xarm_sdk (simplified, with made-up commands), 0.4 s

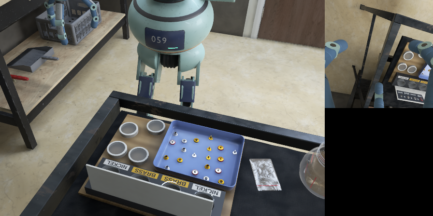R 343 -212 267, 0 -1 -100, 41 91 -1, 111, tips 0 -65 146, 54 31 146, -54 31 146. Base. Camera 1077 160 668, -74 -12 -66, -16 99 0
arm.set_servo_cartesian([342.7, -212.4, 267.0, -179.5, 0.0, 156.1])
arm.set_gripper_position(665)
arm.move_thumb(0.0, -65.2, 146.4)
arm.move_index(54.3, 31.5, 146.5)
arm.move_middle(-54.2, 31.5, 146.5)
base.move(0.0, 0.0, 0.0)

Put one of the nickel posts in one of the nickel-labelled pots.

arm.set_servo_cartesian([378.9, -147.7, 270.8, -180.1, -0.1, 124.3])
arm.set_gripper_position(482)
arm.move_thumb(0.0, -54.0, 146.5)
arm.move_index(38.0, 21.9, 145.6)
arm.move_middle(-38.0, 21.9, 145.6)
